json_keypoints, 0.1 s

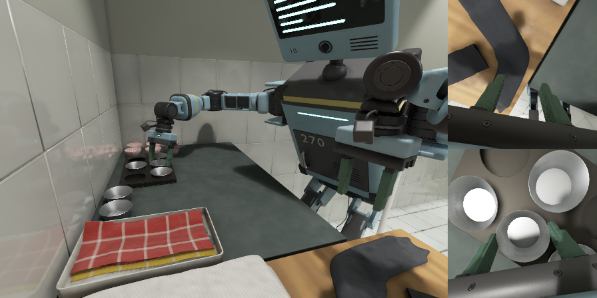R 565 -438 38, 24 12 -96, 48 -88 1, 77. L 421 237 163, 0 0 -100, -10 -100 0, 55. Base. Camera 836 367 357, -57 -77 -30, -81 59 3
{"right": {"points": [536.7, -451.8, 153.4, 542.0, -395.2, 37.1, 588.1, -480.6, 38.1]}, "left": {"points": [420.1, 236.7, 282.6, 417.1, 199.8, 162.5, 424.4, 274.1, 162.7]}, "base": [0.0, 0.0, 0.000]}

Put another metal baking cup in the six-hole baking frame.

{"right": {"points": [536.9, -451.9, 152.4, 536.7, -385.5, 36.1, 593.4, -490.3, 37.2]}, "left": {"points": [420.3, 236.6, 282.5, 417.2, 199.7, 162.4, 424.5, 274.1, 162.7]}}
